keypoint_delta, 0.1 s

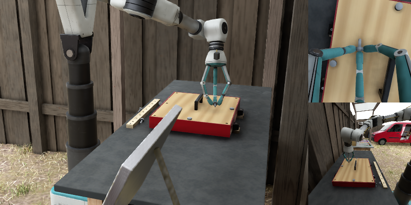R 241 426 1379, -2 94 -34, -79 19 58, 10, tips 0 -16 200, 13 7 199, -2 1 198. Base. Camera 521, 0 30 96, 100 0 0

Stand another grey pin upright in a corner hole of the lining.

R478474486509508527527504519t500504498i497495498m500500500 B500500500
